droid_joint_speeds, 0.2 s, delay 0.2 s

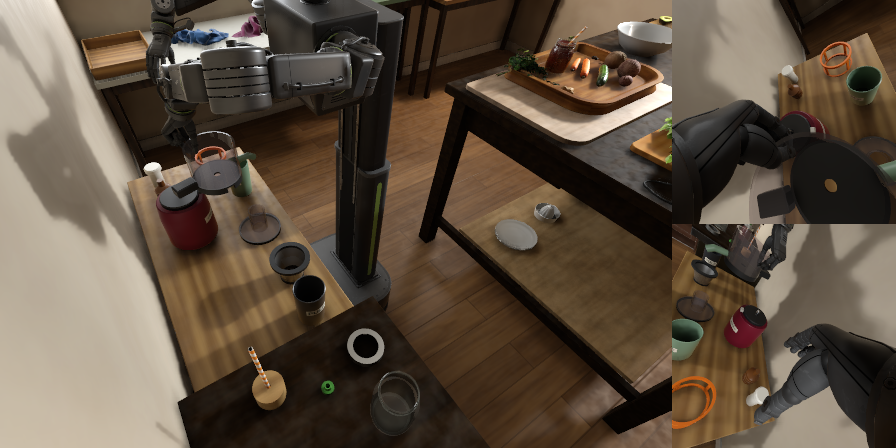R joints 72 105 -81 112 131 -54 -64, 373 -400 368, 8 12 -99, 57 81 14, 81, tips 13 -10 103, 18 89 104, 3 90 105, -11 90 102, -24 88 86. L joints 108 23 -113 115 86 -49 32, 414 -15 339, -11 22 -97, -47 85 25, 0, tips 12 -34 104, 19 -44 105, 4 -45 105, -9 -35 47, -18 -35 43. Torso joints 835. Base. Camera 501 835 887, -35 -58 -73, -86 51 0

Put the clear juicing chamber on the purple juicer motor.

[0.00, 0.00, 0.00, 0.00, 0.00, 0.00, 0.00, 0.00, 0.000, 0.000, 0.000, 0.000, 0.000, 0.000, 0.000, 0.000, 0.000, 0.000, 0.000, 0.000, 0.000, 0.000, 0.000, 0.00, -0.16, 0.00, -0.07, -0.20, -0.20, 0.88, 1.00, 0.000, 0.000, 0.000, 0.000, 0.000, 0.000, 0.000, 0.000, 0.000, 0.000, 0.000, 0.000, 0.000, 0.000, 0.000, 0.000, 0.000, 0.000, 0.00]
